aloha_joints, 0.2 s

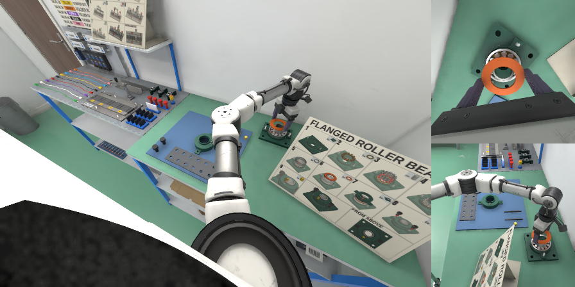R joints -31 89 82 66 -86 -97 11, 881 -20 942, 0 0 -100, -72 -70 0, 87. Torso joints 650. Base. Head 26 50. Camera 240 33 1438, 58 28 -77, 44 -90 0
[-0.538, 1.546, 1.434, 1.146, -1.494, -1.688, 0.197, 0.80, 0.650, 0.000, 0.000, 0.000, 0.451, 0.871]

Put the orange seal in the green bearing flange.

[-0.517, 1.536, 1.437, 1.129, -1.483, -1.675, 0.194, 0.74, 0.651, 0.000, 0.000, 0.000, 0.449, 0.871]
